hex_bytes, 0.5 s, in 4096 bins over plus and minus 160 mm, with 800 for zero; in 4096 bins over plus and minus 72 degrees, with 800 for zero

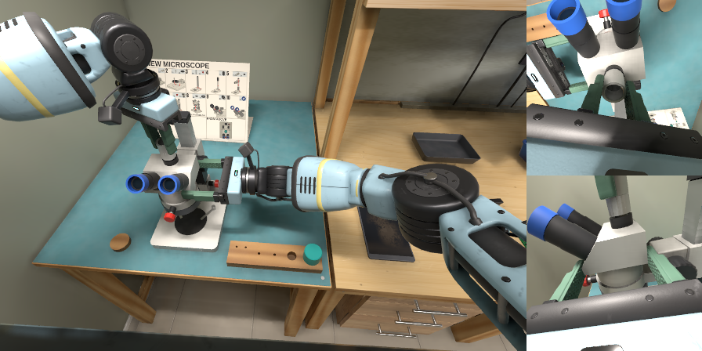R -169 431 392, -100 0 4, 4 -4 100, 86. L -216 343 410, 0 100 3, -88 -1 48, 31. Base. Head 3 47. Camera 648, 0 73 68, 100 0 0

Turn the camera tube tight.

8008008008008008003A67FA8028217FC7FB8029E9800800800800800
